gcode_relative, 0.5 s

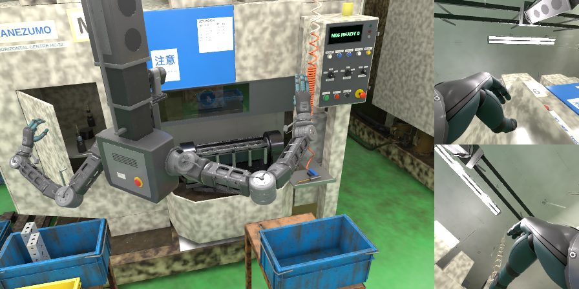R 509 -521 1582, 81 49 33, -29 -16 94, 96, tips 15 -12 123, 21 106 124, 4 106 125, -13 107 122. L -39 663 1383, 98 11 17, 16 7 -98, 41, tips 15 -19 124, 24 -74 125, 7 -75 126, -10 -40 66. Base. Camera -864 -997 2039, 74 50 -46, 53 -84 -5

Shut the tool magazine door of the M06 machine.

T2 G91 G1 X83.9 Y-6.4 Z-2.2 A-0.5 B0.6 C0.7 S41.3
